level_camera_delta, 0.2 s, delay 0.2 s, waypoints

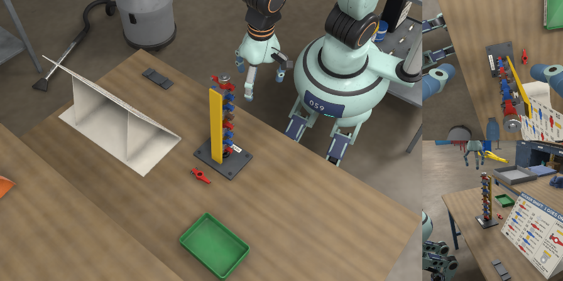R 97 772 759, 1 100 0, -99 1 -15, 97, tips 0 -57 147, 49 29 147, -49 29 147. Base. Camera 1171, -2 80 60, 100 2 0

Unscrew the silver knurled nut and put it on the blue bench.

R433505535500562500501t500500500i500500500m500500500 B500500500
